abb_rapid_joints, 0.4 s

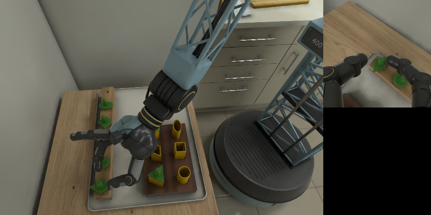R joints 7 49 5 108 -27 -27 94, 892 30 168, 74 21 -64, 32 -95 6, 33, tips 0 -30 176, 30 125 157, 0 27 178, -30 125 157. Torso joints 572. Camera 844 246 709, -25 -53 -81, -92 40 2
MoveAbsJ [6.9,48.9,5.5,107.8,-26.7,-27.3,93.9], vmax, fine, tool0;
g_MoveTo 33.3;
Set_thumb [0.0,-29.6,175.6];
Set_index [30.3,124.7,156.7];
Set_middle [0.0,27.0,177.6];
Set_ring [-30.3,124.5,157.1];
Set_torso [572.2];

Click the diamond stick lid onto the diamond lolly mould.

MoveAbsJ [17.2,55.5,14.5,99.7,-49.4,-24.0,99.8], vmax, fine, tool0;
Set_thumb [0.0,-29.6,175.4];
Set_index [30.3,123.9,157.6];
Set_ring [-30.3,124.1,157.6];
